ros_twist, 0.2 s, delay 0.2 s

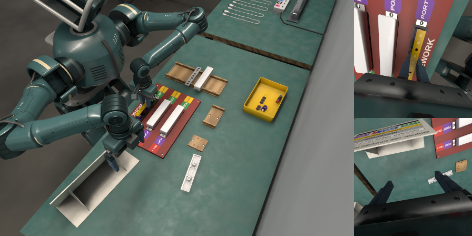R 460 -269 994, 0 0 -100, 0 100 0, 110. L 268 27 819, 0 1 -100, -100 -8 0, 17. Base. Camera 810 -506 1682, -35 50 -79, 83 56 -1

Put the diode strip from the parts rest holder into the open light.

right_twist: {linear: {x: 0.000, y: 0.000, z: 0.000}, angular: {x: 0.00, y: 0.00, z: 0.00}}
right_gripper: {position: 0.110}
left_twist: {linear: {x: -0.002, y: 0.001, z: -0.006}, angular: {x: 0.00, y: 0.00, z: 0.00}}
left_gripper: {position: 0.012}
cmd_vel: {linear: {x: 0.000, y: 0.000}, angular: {z: 0.00}}
